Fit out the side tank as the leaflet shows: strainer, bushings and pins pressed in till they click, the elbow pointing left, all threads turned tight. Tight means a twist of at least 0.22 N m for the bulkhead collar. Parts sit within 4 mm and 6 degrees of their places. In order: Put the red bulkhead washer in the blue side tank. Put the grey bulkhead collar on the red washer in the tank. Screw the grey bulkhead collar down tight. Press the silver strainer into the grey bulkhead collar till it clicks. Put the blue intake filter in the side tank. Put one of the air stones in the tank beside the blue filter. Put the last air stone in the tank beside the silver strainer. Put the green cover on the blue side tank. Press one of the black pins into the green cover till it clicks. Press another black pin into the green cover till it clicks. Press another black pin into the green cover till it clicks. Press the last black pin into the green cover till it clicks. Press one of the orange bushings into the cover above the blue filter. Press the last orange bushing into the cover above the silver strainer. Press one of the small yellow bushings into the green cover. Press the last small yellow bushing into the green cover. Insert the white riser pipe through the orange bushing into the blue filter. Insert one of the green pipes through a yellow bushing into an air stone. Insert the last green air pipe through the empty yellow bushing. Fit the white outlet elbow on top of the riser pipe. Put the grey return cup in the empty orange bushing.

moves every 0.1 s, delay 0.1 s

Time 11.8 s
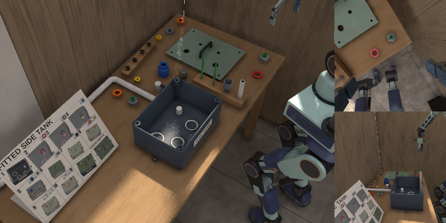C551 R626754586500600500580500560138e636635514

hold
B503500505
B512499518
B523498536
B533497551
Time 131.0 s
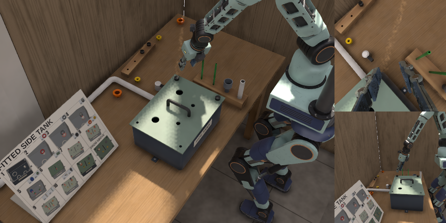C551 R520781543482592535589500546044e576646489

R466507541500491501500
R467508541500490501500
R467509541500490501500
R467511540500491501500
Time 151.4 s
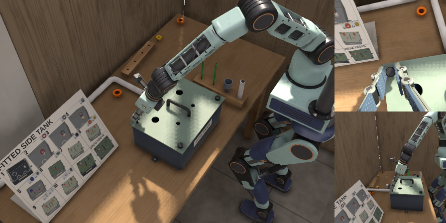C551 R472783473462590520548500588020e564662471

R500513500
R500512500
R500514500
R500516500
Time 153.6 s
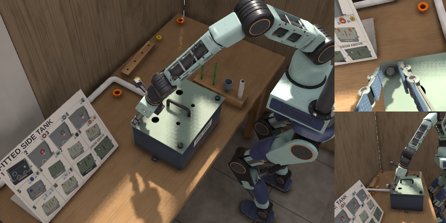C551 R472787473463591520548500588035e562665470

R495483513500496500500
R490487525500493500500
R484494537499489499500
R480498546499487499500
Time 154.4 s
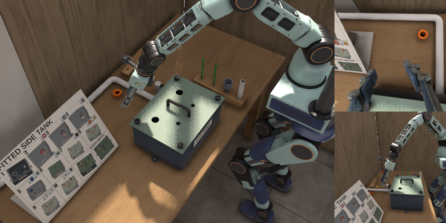C551 R461782499460591510523500597063e557664499

R480519549499486500500
R480522547500486499500
R481526544500486500500
R482530542500487500500
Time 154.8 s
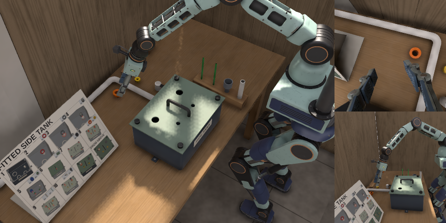C551 R452790520460592500502500600063e553677522

R484534539500489500500
R486534533500490500500
R490529524500493500500
R493521516500496501500
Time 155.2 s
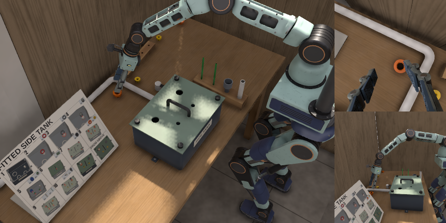C551 R445804536462592493485501599063e550700536

R496511506500498501500
hold
hold
hold
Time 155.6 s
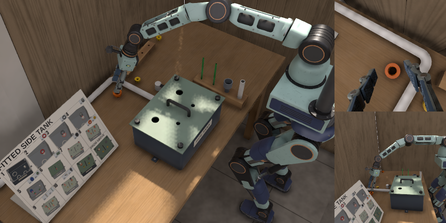C551 R443809541462592491481501598063e549709537

R500508500501500500492
R499516500
R499521500
R499519501
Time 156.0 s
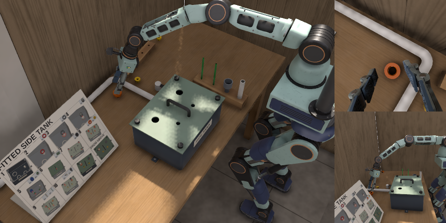C551 R443814541462592492481501598055e548713536

R500517500
R500513500
R500506500
hold
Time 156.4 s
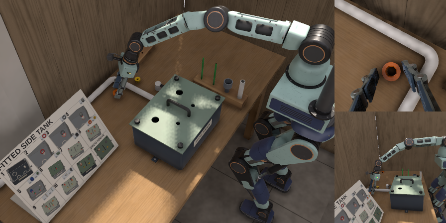C551 R442820541462592492481501598055e548718536

R500500500
R500500500500500500460
R500500500500500500460
R500500500500500500460
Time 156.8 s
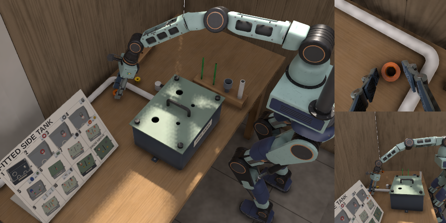C551 R442820541462592492481500598052e548718536

R500500500500500500460
R500500500500500500490
R500500500500500500490
R500500500500500500490
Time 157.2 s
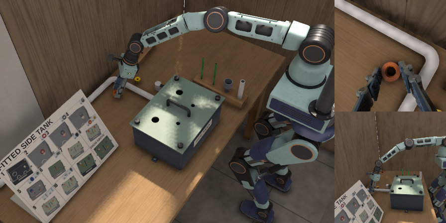C551 R442820541462592492481500598040e548718536

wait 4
R500493499
R501486497
R504481489
R507481479
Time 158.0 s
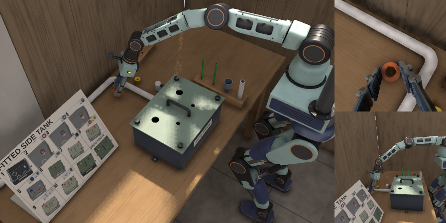C551 R443816539462592492481500598040e548711536

R510479469
R512479462
R513479458
R514481457
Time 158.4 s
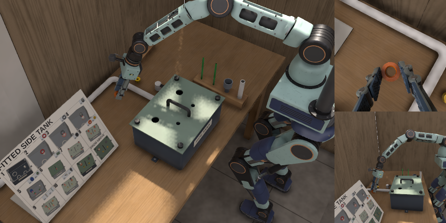C551 R448807523461592492481500598040e549694531

R514482457
R514483458e503473480
R513485460
R512486463
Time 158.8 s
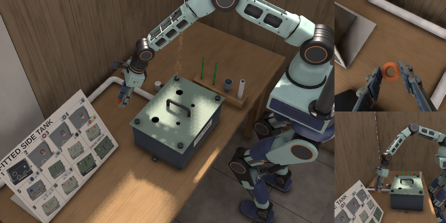C551 R453800507461592492481500598040e550684524

R509490472
R506493480
R503497490
hold
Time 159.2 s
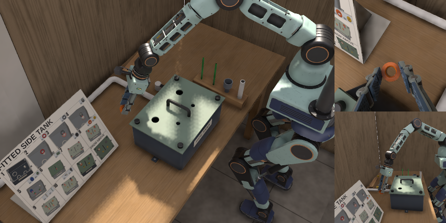C551 R457796496462592492481500598040e551677516

hold
hold
B500498500
B500493500
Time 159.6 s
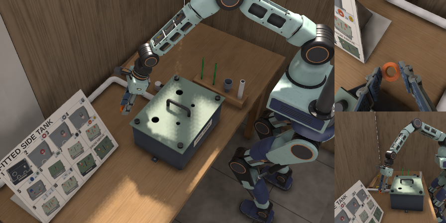C551 R457796496462592492480500598040e551677516

B500486500
B500480500
B500474500
B500470500
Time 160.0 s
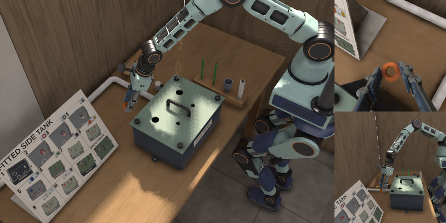C551 R461796501462592492481500598040e554677520

B500467500
B500467500
B500467500
B500470500
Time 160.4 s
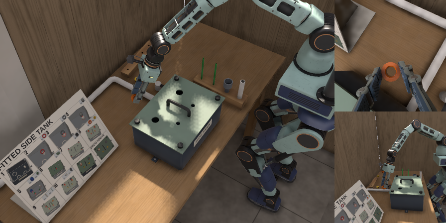C551 R470796515462592492480500598040e564677534

B500476500
B500482500
B500488500
hold
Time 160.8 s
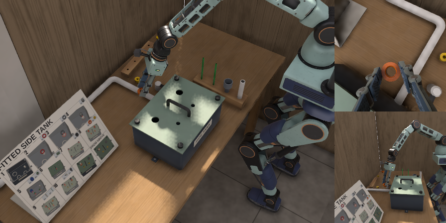C551 R475796521462592492480501598040e568677541

hold
hold
hold
hold
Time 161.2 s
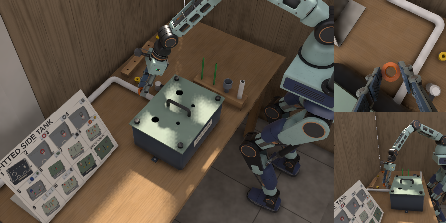C551 R475796522462592492480500598040e569677541

hold
R500489499
R501477497
R503466491
R506462483
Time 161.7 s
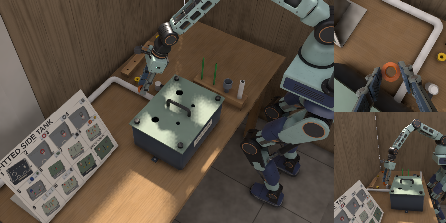C551 R475790521462592492480500598040e572671541

R509463473
R511469466
R512477460
R514484457
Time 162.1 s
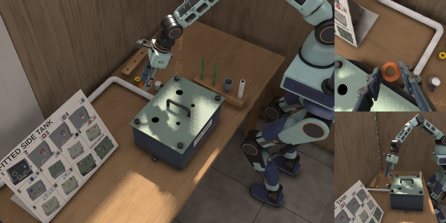C551 R479776510462592492480500598040e576663535

R515491454
R515495454
R514498456
R513500460
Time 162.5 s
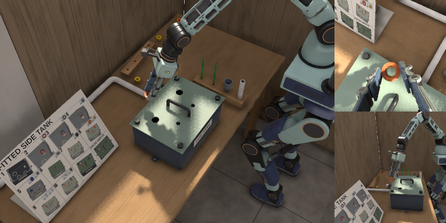C551 R486771489462592492480500598040e580657520

R510502470
R507502479
R503501490
R501501497
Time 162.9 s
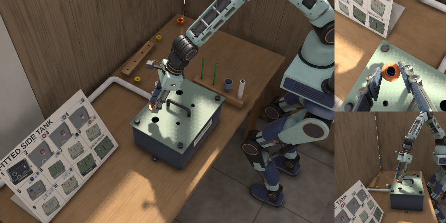C551 R489772478462592492481500598040e581657514

hold
hold
R500511499
R500522499
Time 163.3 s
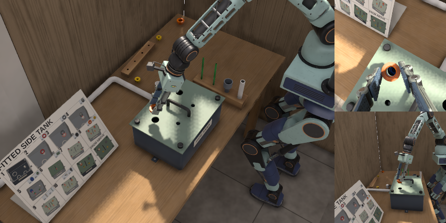C551 R490772477462592492480500598040e581657514

R500526500
R501523501
R501518500
R500515499
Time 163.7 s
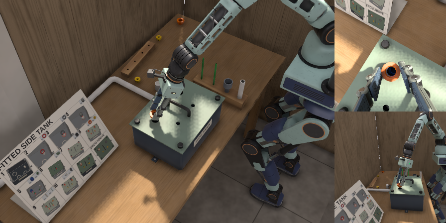C551 R490783477462592492480500598040e577662511

R500513500
R500513500
R499512500
R501514501
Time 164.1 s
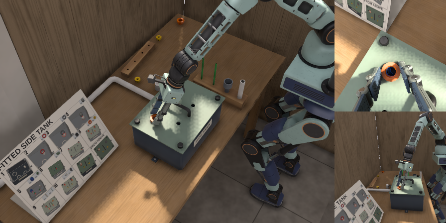C551 R490787477462592492480501598040e576664510

hold
R501514501
hold
hold
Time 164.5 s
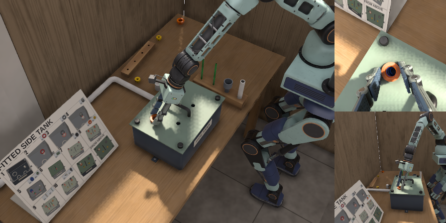C551 R490788477461592492481501598040e576665510

R500509500
R500505500
R500501500
R500498500
hold
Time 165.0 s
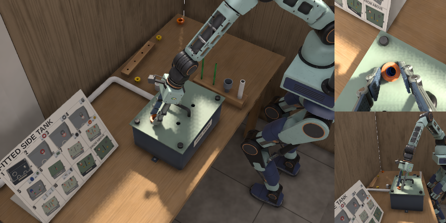C551 R490788477462592492481500598040e576665510

R500497500
hold
hold
R500497500500500500514
hold
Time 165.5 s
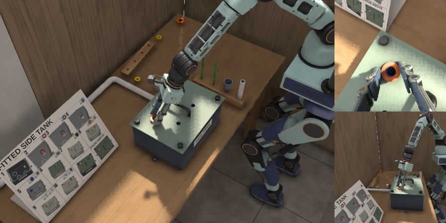C551 R490788477462592492481500598041e576665510

hold
hold
hold
hold
R500490501
